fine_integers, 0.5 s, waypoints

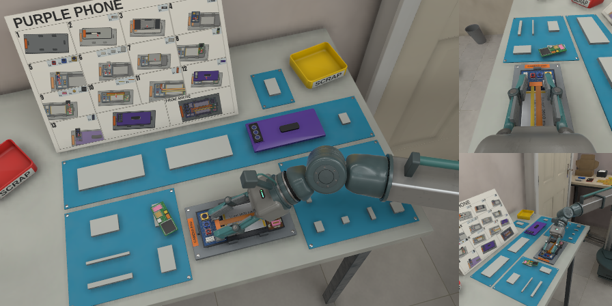R 974 -353 31, 87 0 -50, 0 -100 0, 32. Base. Camera 1011 -22 813, -10 -52 -85, -97 24 -4
97414,-35315,3131,-27199,-78,-15714,3202,0,0,0

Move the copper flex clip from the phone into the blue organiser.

97412,-35320,3353,-27236,38,-15734,2020,0,0,0
